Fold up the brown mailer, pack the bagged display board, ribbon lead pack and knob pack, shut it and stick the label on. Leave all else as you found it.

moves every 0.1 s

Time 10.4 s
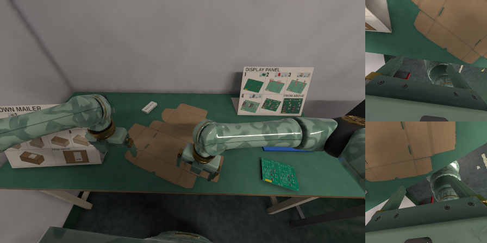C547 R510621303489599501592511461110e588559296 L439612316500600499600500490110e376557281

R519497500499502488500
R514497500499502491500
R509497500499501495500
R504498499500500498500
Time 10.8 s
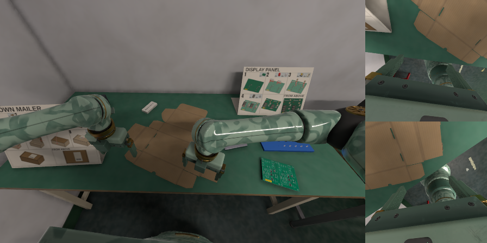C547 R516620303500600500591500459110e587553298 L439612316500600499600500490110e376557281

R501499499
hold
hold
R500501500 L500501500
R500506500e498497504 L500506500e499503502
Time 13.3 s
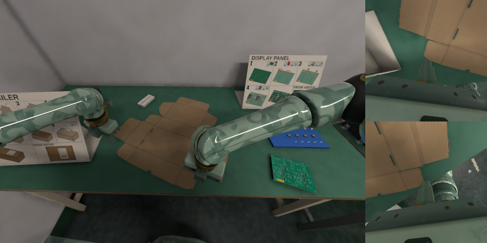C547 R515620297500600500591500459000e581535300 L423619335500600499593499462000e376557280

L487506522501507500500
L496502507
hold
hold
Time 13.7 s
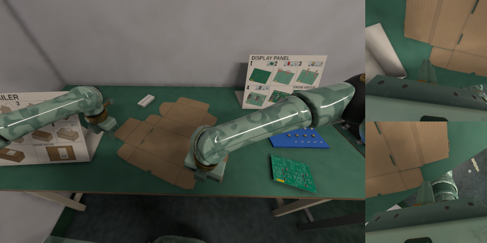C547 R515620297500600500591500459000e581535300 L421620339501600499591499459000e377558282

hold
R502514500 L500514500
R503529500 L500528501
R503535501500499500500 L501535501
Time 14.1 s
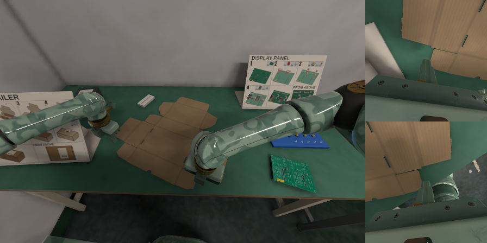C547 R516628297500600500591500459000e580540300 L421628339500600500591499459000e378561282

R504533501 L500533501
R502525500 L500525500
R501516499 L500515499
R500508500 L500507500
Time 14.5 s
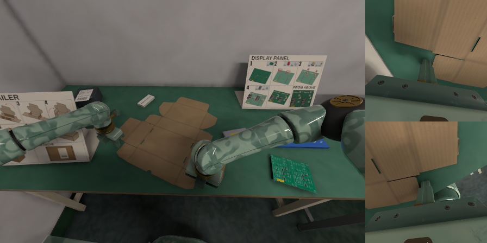C547 R516636298500600501592500460000e580548300 L420637340500600500591500459000e380566282

L500505500
hold
hold
R496503502 L504502499500501500500
R492499504500499500500 L507499498
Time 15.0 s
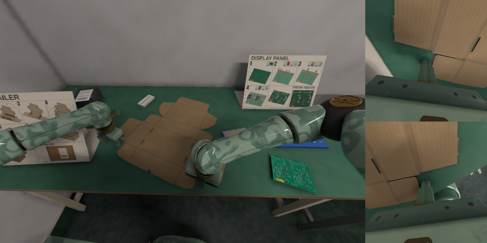C547 R516636298501600500592499460000e579547300 L421637340500600500591500458000e380566283

R489499506 L510499496
R493499504 L509499495
R502499501500498501500 L512499488500498499500
R511499500501495501500 L518499480499496498500
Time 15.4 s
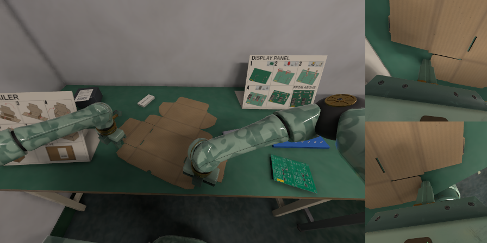C547 R515636298501600500592499462000e579547300 L423636338498600501591502459000e381566282

R516499499501494502500 L521499475499495498500
R517499499501494502500 L522499474499495498500
R517499499501494502500 L522499475499495497500
R516499499501494501500 L522499475499494497500
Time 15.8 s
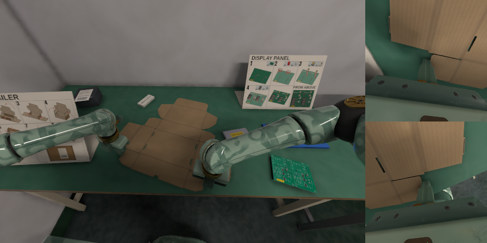C547 R523636297501600500595499470000e586547298 L428636329497600501594503467000e379565280

R515499499501494501500 L522500475498494497500
R514499500500495502500 L521500477498495497500
R508499501500497502500 L517499484
R501499501501498502500 L512499491
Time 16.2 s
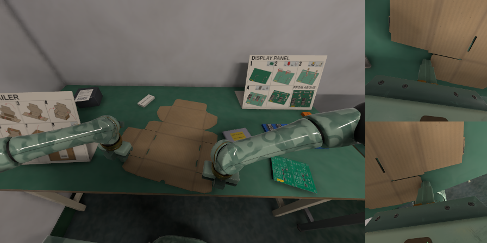C547 R530636297501600499597499477000e593546295 L433636321497600501596503474000e378566279

hold
hold
L508499497
hold
R495497501 L508498497498500496500
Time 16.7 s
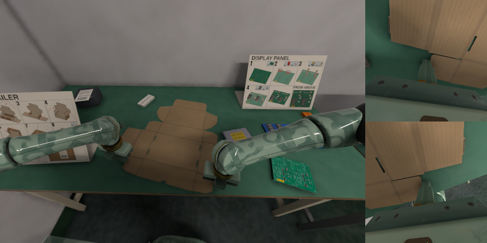C547 R531636297501600500597499477000e593546295 L434636321497600501596503474000e379566279

R493491501502500506500 L509492497498500492500
R490484502503500511500 L510485497497500488500
R486480503504500514500 L515481495496500486500
R483480504503500513500 L518482494496500487500
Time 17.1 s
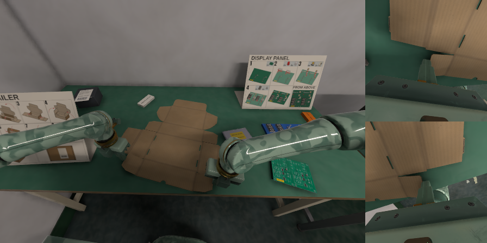C547 R529630298490599503597511477000e599544292 L435630321510600498596490475000e376563277

R478484505502500510500 L522486493497500490500
R474488506 L525491492
R478491505500500501500 L521491495500500499500
R478491505500500499500 L523491493500500501500
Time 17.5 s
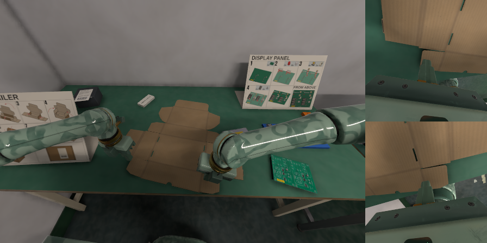C547 R520626299485599504596516477000e596543294 L445626318515599496595484475000e377563279

R474494505 L527494492500500500500
R470498507501500502500 L530498492499500498500
R469504507502500508500 L531503492498500493500
R470508507503500513500 L530508491497501488500
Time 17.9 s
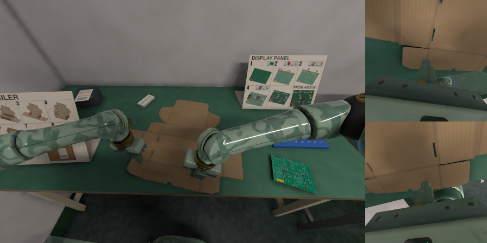C547 R507626302478597505595522478000e586544298 L458626315521597494594478475000e382567284

R475512505503500513500 L525512492497500487500
R481515504503500512500 L519515494497500488500
R486516503503500510500 L513516496498500490500
R491514502503500508500 L510514498498500492500
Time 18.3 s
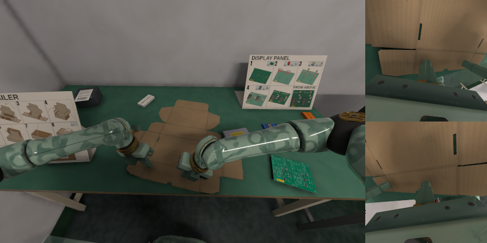C547 R499632304463593509590538479000e587555296 L465632312536593490589462476000e384572281

R496508500502500505500 L506509498499500495500
R499503500
R500501500500500501500
R500500500
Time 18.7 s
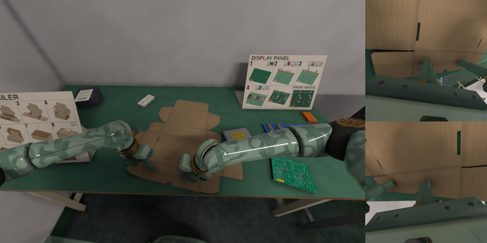C547 R498634304460591509589541479000e588559295 L466634312539591490588459476000e384574280

hold
hold
hold
R516486497498499493500 L499486499502498507500
R533473494497499486500 L496473499503497513500
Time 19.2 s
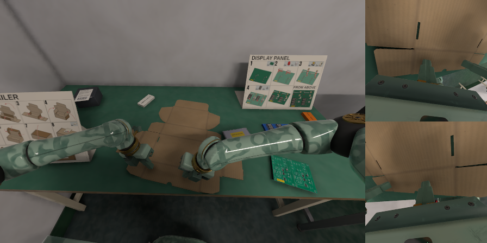C547 R501632304464593508590537479000e589556295 L466632312536593491590463477000e384573281

R544473491497500485500 L484473502504497515500
R549482488496500485500 L470482506503498515500
R551489487496500486500 L457489509503499514500
R553493487497500486500 L449493512503500513500
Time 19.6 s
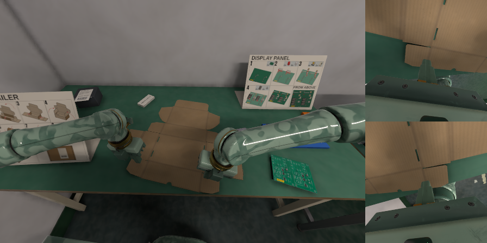C547 R523623299486599504596515478000e597542293 L452623315514599497597486478000e382565284

R554495487497499487500 L447494512503500513500
R550495488497499488500 L450494511502500512500
R532497492497500492500 L468496507501500508500
R513499497 L487499503
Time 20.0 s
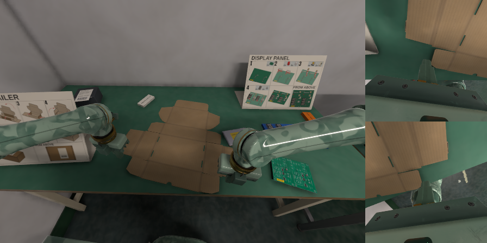C547 R540621296499600500598502478000e605535288 L435622319501600500598499478000e375559279

hold
R501500499500500499500
hold
hold
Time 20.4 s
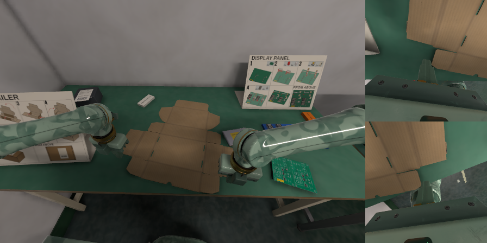C547 R540621295500600500598501478000e605535288 L435622319500600500598500478000e375559279

hold
hold
R499513500 L503513499
R498527500 L505527499500501500500
R496532500500499500500 L506532499
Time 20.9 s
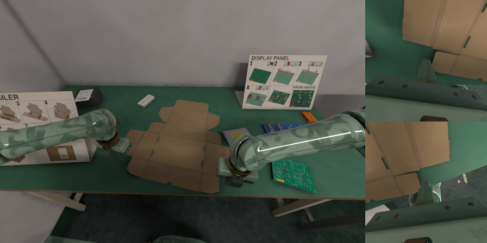C547 R540629296500600500598500478000e604539289 L436629319500600499597500477000e377562279

R495527501 L506528499501501500500
R493519501 L508519498
R491509500 L510509497500500499500
R491497501501500504500 L510497498499500496500
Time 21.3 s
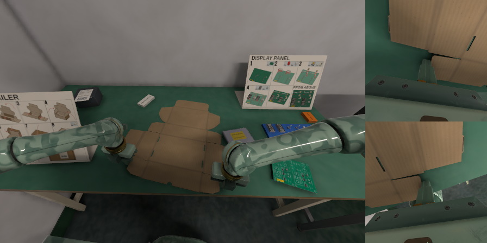C547 R537636296500600500598500479000e600546291 L439636318500600500597500477000e380567280

R491487502502500508500 L509488498498500492500
R488482503503499512500 L512482496498501489500
R485481503503499513500 L515481495497501488500
R482484504502500509500 L518485494497501491500
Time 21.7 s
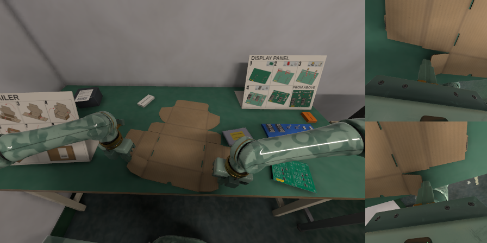C547 R533629297486599503597515479000e606544287 L443629318514599497596486477000e377564279

R478487504 L521489493
R474491505500499501500 L525493492
R473495506 L524494494500500501500
R472495506 L527495493500500500500
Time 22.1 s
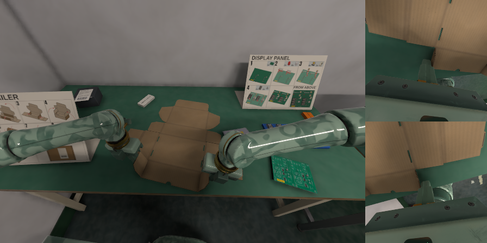C547 R523625299485599503597515480000e600542292 L453625315515599496596485477000e380565282

R470497505501500502500 L531497492500500498500
R469503506502500507500 L531503492499500493500
R469508506502500512500 L530508492497500488500
R474512505503500514500 L526512493496500487500
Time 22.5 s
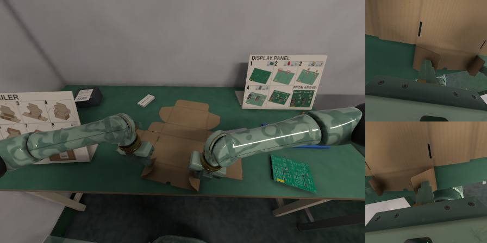C547 R510627302474596505594527480000e592547295 L466628312526596493594473478000e386569286

R480515504503500513500 L521514495497500488500
R487516503503500511500 L515516496498500490500
R491514502502500508500 L509514497499500492500
R495509501501500505500 L504509498499500495500
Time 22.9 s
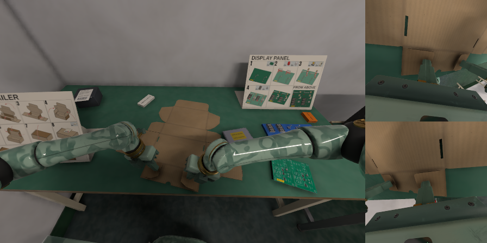C547 R504633303461592508590540481000e594557292 L471633311539592491589460478000e387575283

L502504499
hold
L501503499500500500500
hold
hold
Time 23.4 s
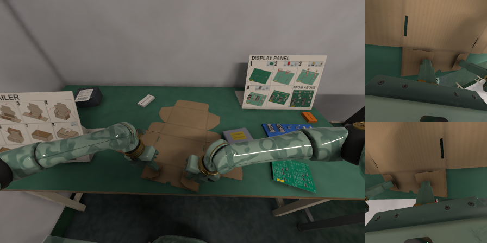C547 R504634303460591509589541481000e594558292 L471634311540591491589459478000e386575283

R508480498498500492500e494473510 L492481501502500508500
R517459496497500484500 L484460503504500516500
R524451497496500481500 L477451508505500519500
R528457500496500481500 L475457513504500518500
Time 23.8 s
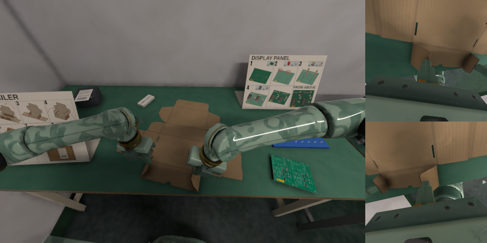C547 R510620302476597506595524480000e591542296 L466621312523597495594476477000e386567288

R535471512496500484500 L474471526503500515500
R542487523497499488500 L473486539502500512500
R544498531498499491500 L474497547502500509500
R542503535498500493500 L477502550502500507500
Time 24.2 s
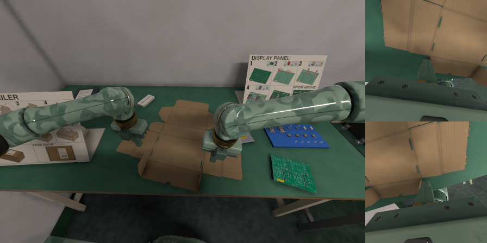C547 R526613311494600502598506480000e595531294 L455613327506600498597494477000e388559293

R536507539499501495500 L482505551502500505500
R529511542500500496500 L488508552501500504500
R522515546 L495511553
R516518549500500499500 L500514553
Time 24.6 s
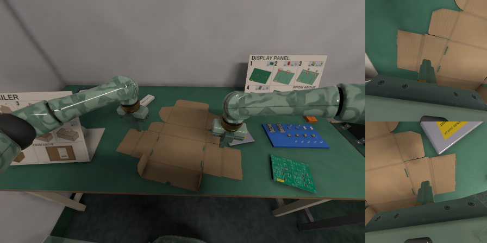C547 R540618331500600500598500480000e597535293 L449618351501600498597499476000e397560300

R513520549 L502516552
R511522545 L502517549
R509526534 L501518537
R507528522 L499520524
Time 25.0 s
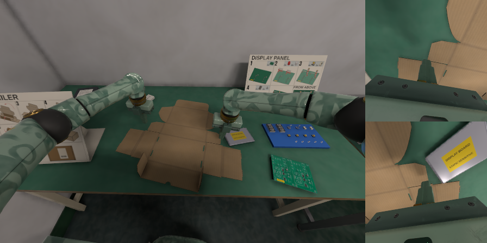C547 R544629348500600499598500479000e589545297 L450626369501600498597499476000e413563307

R508523511 L498519513
R511516504 L499517507
R516508499 L500514503
R517502497 L500512500
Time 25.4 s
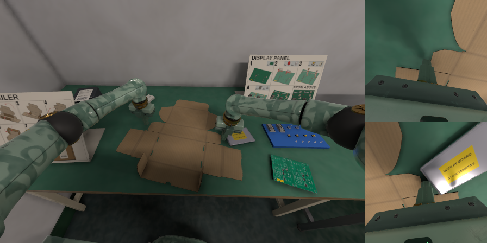C547 R550634350500600500598500479000e588551296 L449633372500600499597499476000e419566308

L500508499
R501501499 L500506500
R497505500 L500508500
R499509499 L500511499
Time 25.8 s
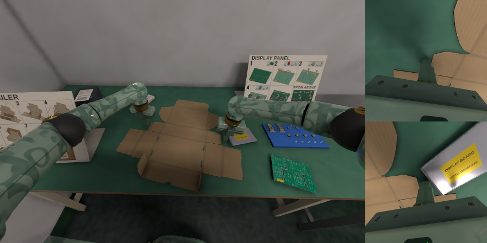C547 R551636349500600500598500480000e590551296 L449636372500600500597500476000e420568308

R500508499 L500507499
L500506500
hold
hold
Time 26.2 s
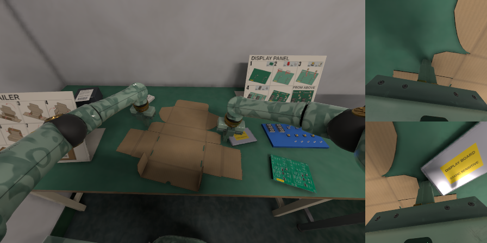C547 R551636350499600501598501479000e589552296 L449637373500600500597500476000e421568308

R496503500500502500500 L503503500
R491501501500503500500 L505501501
R488500502500502500500 L508500500
R489499502500501501500 L508499499
